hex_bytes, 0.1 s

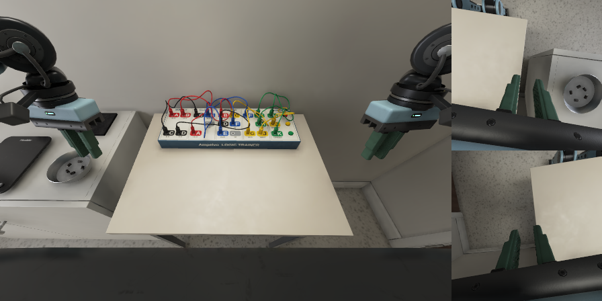R 351 306 214, 3 96 -29, -100 0 -9, 22. L -321 302 217, -3 96 -29, -99 0 11, 22. Base. Head 0 54. Camera 1263, 0 81 59, 100 0 0

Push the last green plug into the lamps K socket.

done
